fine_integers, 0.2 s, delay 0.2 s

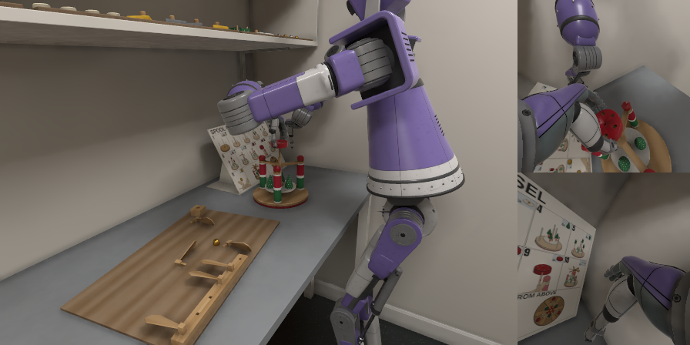R 491 -328 172, 27 -32 -91, 59 -69 42, 96, tips 15 -12 123, 21 106 124, 4 106 125, -13 107 122. L 382 -37 229, -12 -3 -99, -8 100 -2, 58, tips 15 -10 124, 24 -82 125, 6 -83 125, -10 -43 56. Base. Camera -171 945 501, 52 -79 -33, -84 -54 -4
49096,-32807,17158,25589,9378,2015,9600,1496,-1209,12305,2110,10568,12423,397,10635,12531,-1252,10671,12162,38188,-3730,22879,1236,-30132,376,5766,1504,-959,12444,2378,-8199,12518,643,-8252,12536,-980,-4256,5571,0,0,0

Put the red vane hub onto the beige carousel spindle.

49079,-32784,17177,25589,9377,2015,9600,1492,-1200,12307,2113,10562,12425,393,10631,12533,-1256,10666,12164,38177,-3735,21450,1099,-30057,427,4269,1603,-2542,12323,2295,-7418,12443,638,-7516,12417,-977,-4218,5644,-11,11,0
